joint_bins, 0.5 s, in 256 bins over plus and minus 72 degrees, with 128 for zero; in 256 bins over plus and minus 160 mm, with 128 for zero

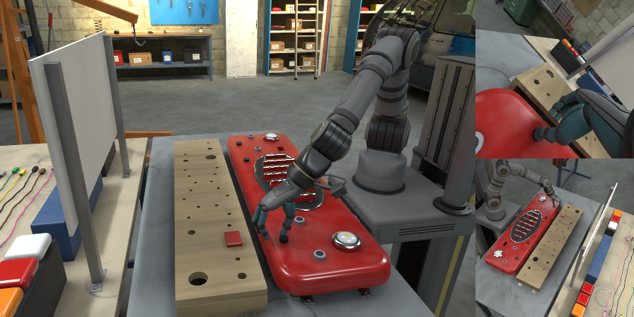R joints -51 18 -11 107 -39 33 71, 452 272 944, -1 0 -100, 100 1 -1, 22, tips 13 22 104, 18 57 105, 3 57 105. Torso joints 520. Base. Camera 623 846 1374, -15 -90 -41, -99 16 0

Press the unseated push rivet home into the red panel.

128 130 127 128 127 126 130 70 128 128 128 128 128 128 128 128 128 128 128 128 128
